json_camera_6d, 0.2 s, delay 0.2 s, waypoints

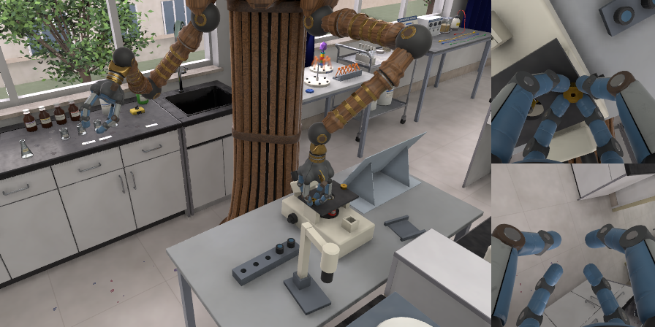R -557 -138 1402, -34 93 -15, -91 -29 30, 50, tips 0 -35 179, 35 0 179, 0 35 179, -35 0 179. L 260 138 1473, 1 85 52, -64 40 -65, 19, tips 0 19 179, 19 0 178, 0 -20 179, -20 0 179. Base. Camera 1073, -2 -85 -52
{"right": {"position": [-0.557, -0.138, 1.402], "rotation": [-0.234, -0.240, -0.942, -0.910, -0.287, 0.299], "gripper": 0.050, "thumb": [0.000, -0.035, 0.179], "index": [0.035, 0.000, 0.179], "middle": [0.000, 0.035, 0.179], "ring": [-0.035, 0.000, 0.179]}, "left": {"position": [0.260, 0.138, 1.473], "rotation": [0.765, 0.325, -0.556, -0.644, 0.404, -0.650], "gripper": 0.019, "thumb": [0.000, 0.019, 0.179], "index": [0.019, 0.000, 0.178], "middle": [0.000, -0.020, 0.179], "ring": [-0.020, 0.000, 0.179]}, "base": [0.000, 0.000, 0.000]}

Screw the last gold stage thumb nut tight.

{"right": {"position": [-0.557, -0.137, 1.402], "rotation": [-0.240, -0.230, -0.943, -0.910, -0.286, 0.301], "gripper": 0.050, "thumb": [0.000, -0.035, 0.179], "index": [0.035, 0.000, 0.178], "middle": [0.000, 0.035, 0.178], "ring": [-0.034, 0.000, 0.179]}, "left": {"position": [0.261, 0.138, 1.473], "rotation": [0.374, 0.476, -0.796, -0.927, 0.207, -0.312], "gripper": 0.021, "thumb": [0.000, 0.020, 0.179], "index": [0.021, 0.000, 0.178], "middle": [0.000, -0.021, 0.179], "ring": [-0.021, 0.000, 0.179]}, "base": [0.000, 0.000, 0.000]}
